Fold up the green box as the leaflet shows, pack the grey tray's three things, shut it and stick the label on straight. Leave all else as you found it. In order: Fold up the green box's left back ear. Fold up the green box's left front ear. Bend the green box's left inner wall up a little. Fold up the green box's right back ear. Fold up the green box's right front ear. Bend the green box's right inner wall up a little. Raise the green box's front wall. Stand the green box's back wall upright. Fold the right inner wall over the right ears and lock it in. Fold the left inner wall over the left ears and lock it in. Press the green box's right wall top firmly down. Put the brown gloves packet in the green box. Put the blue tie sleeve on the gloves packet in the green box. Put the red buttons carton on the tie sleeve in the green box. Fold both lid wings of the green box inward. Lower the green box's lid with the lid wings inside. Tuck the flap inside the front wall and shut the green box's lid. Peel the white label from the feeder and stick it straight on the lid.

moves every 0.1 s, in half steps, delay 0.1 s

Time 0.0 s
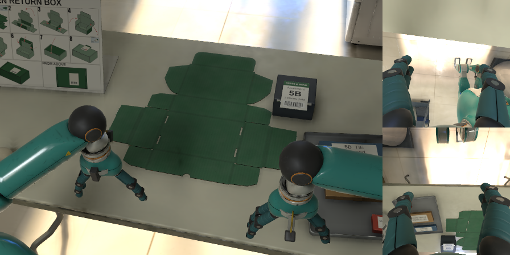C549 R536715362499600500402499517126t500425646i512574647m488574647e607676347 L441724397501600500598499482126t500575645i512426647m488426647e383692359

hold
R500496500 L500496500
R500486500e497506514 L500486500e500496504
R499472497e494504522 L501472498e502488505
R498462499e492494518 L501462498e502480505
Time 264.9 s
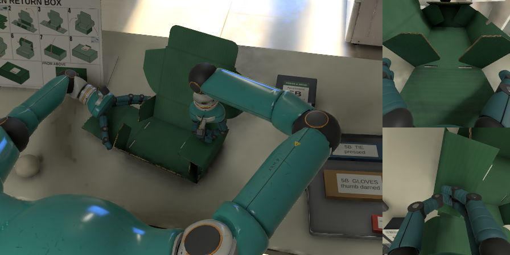C549 R498742452502599510402500521000t500498642i512499643m488499643e551677395 L442760481581541457452504413126t500602626i512399630m488398629e375718437

hold
hold
hold
hold
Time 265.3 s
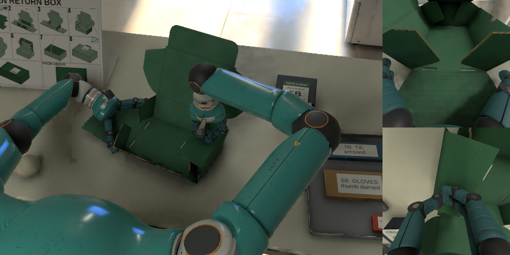C549 R498742452502599510402500521000t500498642i512499643m488499643e551677395 L445762480581541457452504413126t500602626i512399630m488398629e376719436

L505506496498500499500
L510510490497500498500
L515508490
L515504490
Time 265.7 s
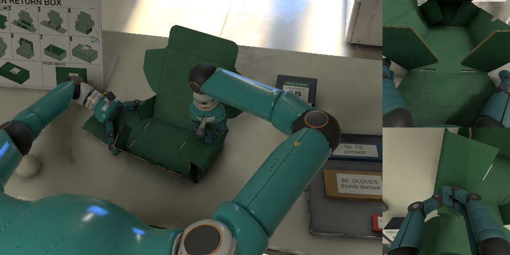C549 R498742452502599510402500521000t500498642i512499643m488499643e551677395 L446763479581539457452503413126t500602626i512399630m488398629e376720436

L517502491
L518500489501502498500i500499499
L520500488i500499499e499498502
L518500489e499496502
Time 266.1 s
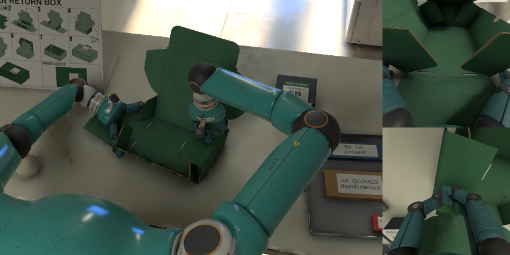C549 R498742452502599510402500521000t500498642i512498643m488499643e551677395 L450764477582539457452504412126t500602626i512398629m488398629e375721435

L511498492
hold
hold
Lt500496504m500505503
L503498495t500495504
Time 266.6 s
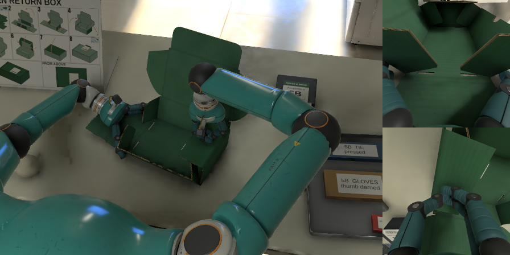C549 R498742452502599510402500521000t500498642i512498643m488499643e551677395 L451764476582539457452504412126t500602626i512398628m488398629e374721435

L501496494503502499500t500495504m500506503
L501496494i500503503m500501501
Lt500491506i500510508m500506505
L503498495503502499500t500483510i500517512m500512508
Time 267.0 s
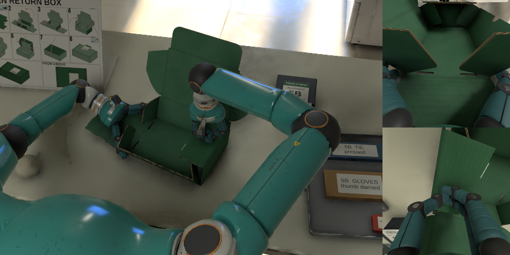C549 R498742452502599510402500521000t500498642i512498643m488499643e551677395 L451763475582539458452504412126t500598629i512397628m488405633e373722435

Lt500482510i500520514m500515509
L499498497503502499500t500483509i500521513m500514507
L499498497t500482510i500521511m500517507
L499498497501502498500m500518507
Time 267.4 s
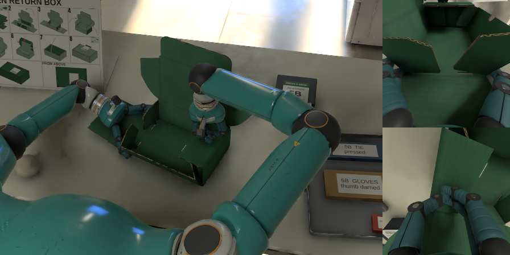C549 R498742452502599510402500521000t500498642i512498643m488499643e551677395 L451763475582539458452506412126t500589635i512405634m488411638e371722434

L499498497t500483508m500519507
Rt500520487m500484491 L499498497t500480509i500517507m500521508
hold
Li500514506m500520508
